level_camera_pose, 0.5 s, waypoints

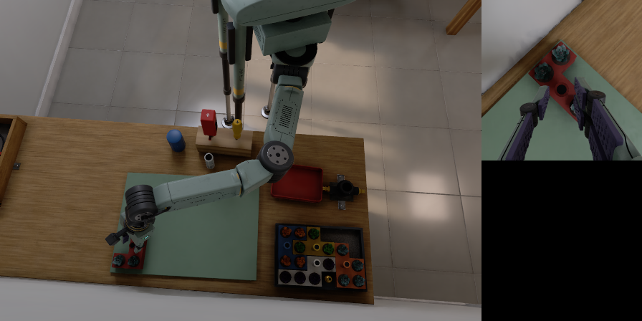R -311 984 101, -32 91 -27, -65 0 76, 34. Base. Camera 1085, 1 94 34, 100 -1 0
R422746275468591473435500576034 B500500500

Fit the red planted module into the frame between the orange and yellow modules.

R421750274467590473435500576034
